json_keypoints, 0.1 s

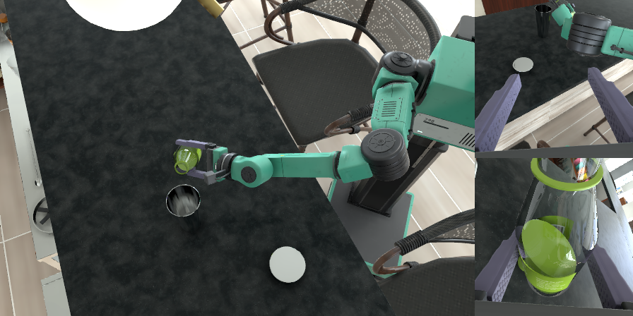R 408 -655 1138, -4 -94 -35, -65 -24 72, 66. L 371 34 1383, 14 -89 -43, -96 -23 17, 80. Camera 821 -312 2070, -44 -19 -88, -37 93 -2
{"right": {"points": [413.1, -542.8, 1180.5, 436.3, -644.8, 1107.8, 380.3, -665.4, 1169.1]}, "left": {"points": [354.8, 141.5, 1434.4, 323.3, 23.1, 1391.0, 419.2, 45.9, 1374.3]}}

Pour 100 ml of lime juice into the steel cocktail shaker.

{"right": {"points": [417.8, -532.9, 1182.5, 427.0, -640.0, 1117.3, 386.0, -654.5, 1178.4]}, "left": {"points": [354.4, 141.4, 1434.5, 322.9, 22.9, 1391.1, 418.9, 45.7, 1374.5]}}
